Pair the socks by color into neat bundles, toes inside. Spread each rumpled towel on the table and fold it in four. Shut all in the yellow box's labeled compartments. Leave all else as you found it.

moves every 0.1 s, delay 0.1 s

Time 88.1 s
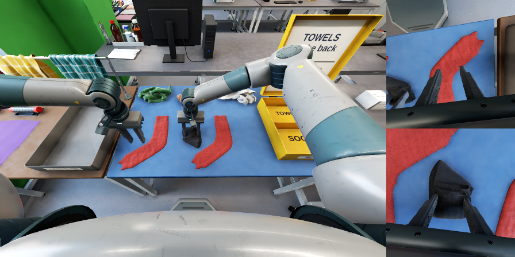C555 R494663350501600500400501500062e568556340 L434633320500600500400500499044e354550298 E500554

R501501499
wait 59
R501501499
R501502499
hold
R501502499
R501502499
hold
hold
R501502499500500500492
hold
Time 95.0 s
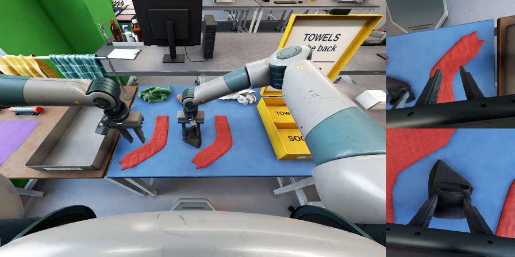C555 R494664351500600500400500500055e568556340 L434633320500600500400500499044e354550298 E500554

R501503499500500500492
hold
R502503498500500500492
hold
R502503498500500500492
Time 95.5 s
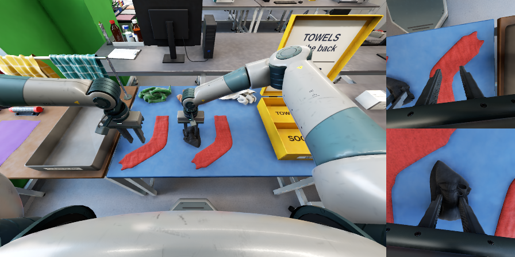C555 R494664351500600500400500500041e569556340 L434633320500600500400500499044e354550298 E500554

hold
R502503499500500499492
hold
R502503498500500499492
hold
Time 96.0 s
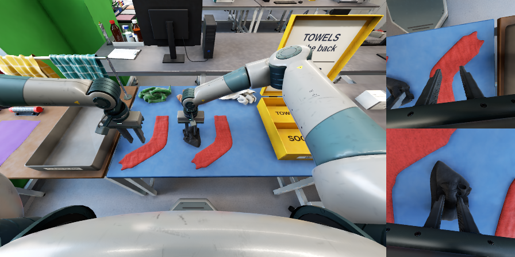C555 R494664351500600500400500500023e568556340 L434633320500600500400500499044e354550299 E500554

R502503498500500500492
hold
R501503498500500500492
hold
R501503498500500500493
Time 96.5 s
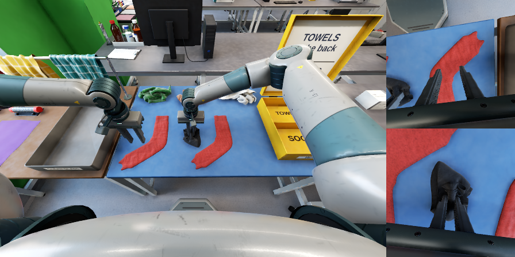C555 R494663351500600500400500500016e568556340 L434633320500600500400500499044e354550299 E500554

hold
hold
R501503499
R501503499500500500494
hold
hold
hold
R501502498
hold
hold
R501503499
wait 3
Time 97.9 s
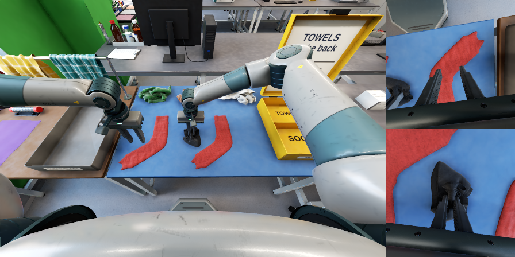C555 R494663351501600500400501500014e568556340 L434632320500600500400500499044e354550298 E500554

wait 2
R501494499
R501487498499500501500
R502479498
R503474498499500501492
R504468498
R505465497500501501495
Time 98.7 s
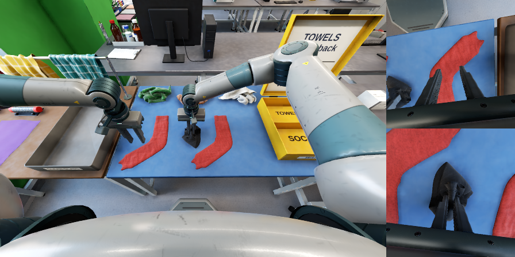C555 R495657350500600499400500500011e571551339 L434632320500600500400500499044e354550298 E500554

R509463498500503500500
R513463497500505500500
R517463498500506500500
R521465497500507500500e521475493
R522469497500506500500
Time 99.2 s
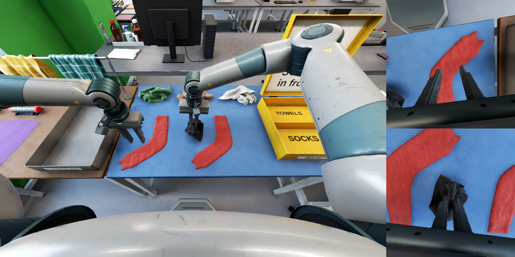C555 R499642350500600500400500505012e579541337 L434632320500600500400500499044e354550298 E500554

R522473497500506500500
R520477496500505500500
R519481497500504500500
R513487498500503500500
hold
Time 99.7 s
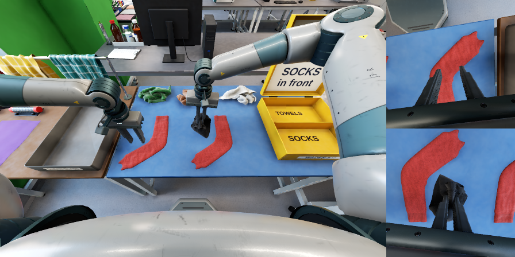C555 R507631349499600500401499513012e587534334 L434632320500600500400500499044e354550298 E500554

hold
R501499499
hold
hold
hold
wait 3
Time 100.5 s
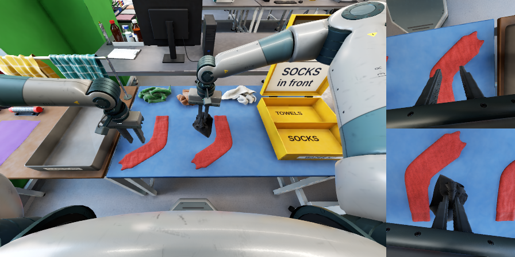C555 R508631349500600500401500514012e587534334 L434632320500600500400500499044e353550298 E500554

R512497499500502500500
R523495498500505500500
R532493498500507500500
R535493497500508500500
R536492498500508500500e529496487
R537492497499508500500e531494485
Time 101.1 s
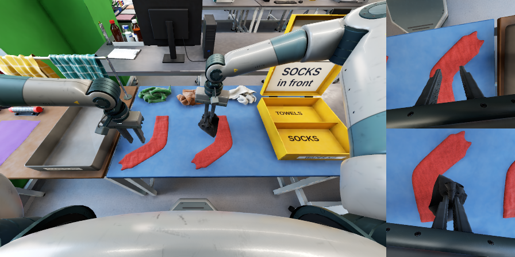C555 R518629349499600500402499521011e598532330 L434632320500600500400500499044e353550298 E500554

R538492498499508500500
R540493497500509500500
R542492497500509499500
R544492497500510499500
R547492497500510499500
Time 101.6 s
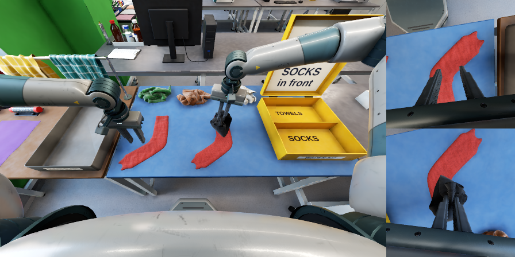C555 R534626348499600500406499533011e613530322 L434633320500600500400500499044e353550298 E500554

R549493497500510500500e537499473
R551493496500511500500e538498470
R553494496500511500500
R555494496500512499500
R558495496500513499500
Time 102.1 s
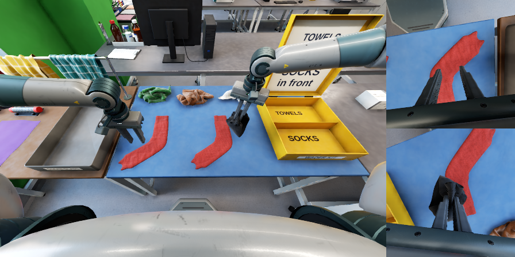C555 R555623347499600500412499547011e630530309 L434632320500600500400500499044e353550298 E500554

R560497495500514499500e536505462
R562498495500515499500
R565499495500516499500
R567499495500517499500
R568499494500518500500
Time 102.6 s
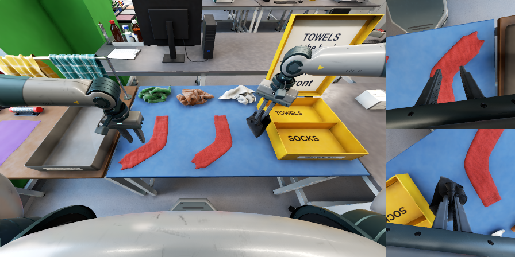C555 R581622346500600500423500564011e645534291 L434632320500600500400500499044e353550298 E500554

R569499493500519500500e528513455
R570500493500519500500e525511455
R571500493500519499500
R571500493500518499500
R570500493500518499500
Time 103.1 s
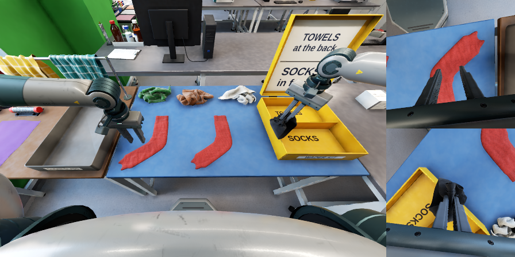C555 R610623344499600500443500582011e656540272 L433632320500600500400500499044e353550298 E500554

R568500493500518499500
R567500493500518499500
R564500493500518499500
R562500494500518499500
R559500495500517499500e504505485
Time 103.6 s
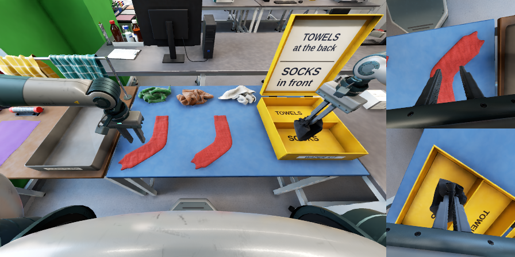C555 R638623342499600500466500594010e661546259 L433632320500600500400500499044e353550298 E500554

R556501495500516499500e502501490
R554503495500515499500e502503493
R552506496500513499500e501506497
R551513497500511499500
R549522497500510499500
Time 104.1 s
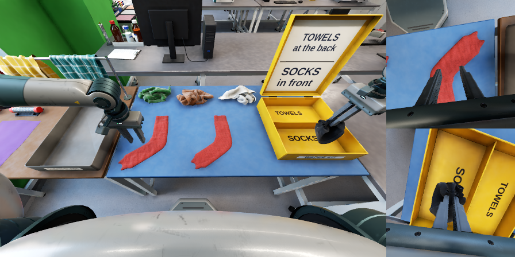C555 R662625341499600499487500599010e662549256 L433633320500600500400500499044e353550299 E500554

R542529497501509498500
R532532497501508498500
R519532498501506499500
R509531499
R502532499500502500500
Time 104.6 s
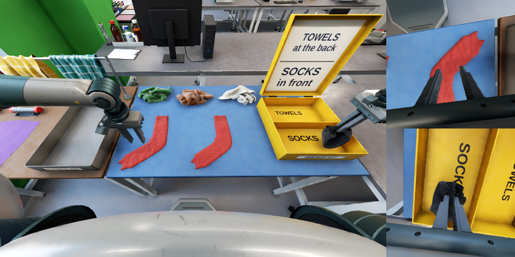C555 R677638340499600500499500600010e661551259 L433632320500600500400500499044e353550299 E500554

R500533499
R499534499
R499534499
R499535499 L499499499
R499534499
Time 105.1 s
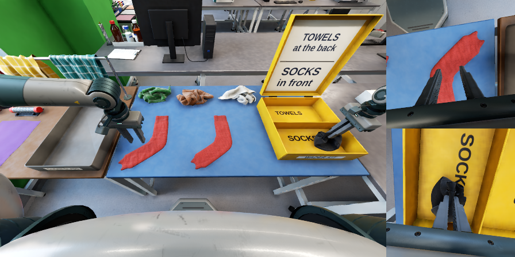C555 R677652340499600499500501600010e660554263 L433632320500600500400500499044e353550298 E500554

R499524499
R499512499
hold
hold
hold
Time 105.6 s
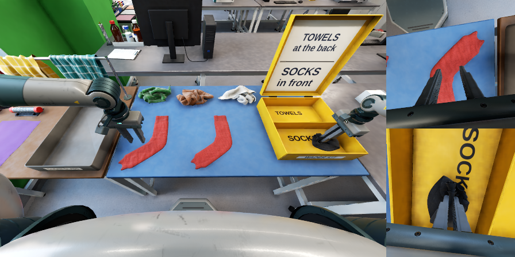C555 R677660340500600500500500600010e660556265 L433632320500600500400500499044e353550299 E500554

R499501499
R499499499
hold
hold
hold
R499500499500500500540
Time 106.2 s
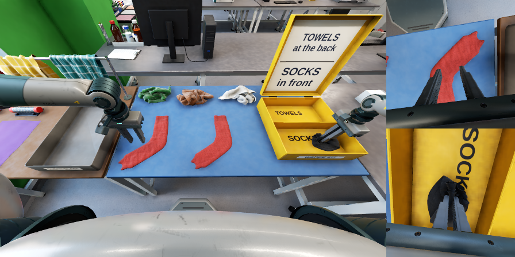C555 R677660340500600500500500600010e660556265 L433632321500600500400500499044e353550299 E500554

R499500499500500500540
R499499499500500500536
hold
hold
hold
